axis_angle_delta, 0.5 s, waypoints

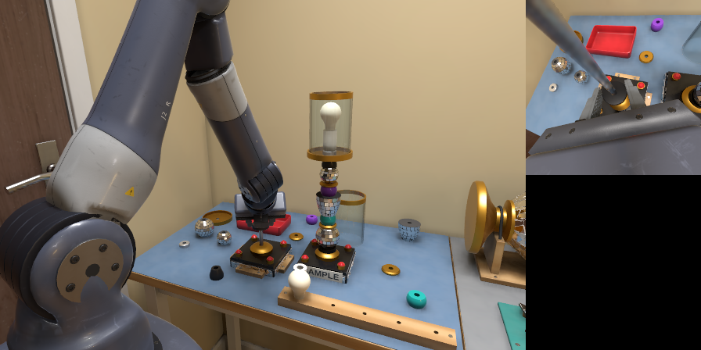R 530 14 110, 61 35 -71, 50 -86 0, 43. Base. Camera -122 -348 458, 84 45 -29, 46 -89 -4

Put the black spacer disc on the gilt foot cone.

position: 0.0 -0.1 -5.1; rotation: -0.42 -0.89 0.19 0.2; gripper: 3.6
base: 0.0 0.0 0.0
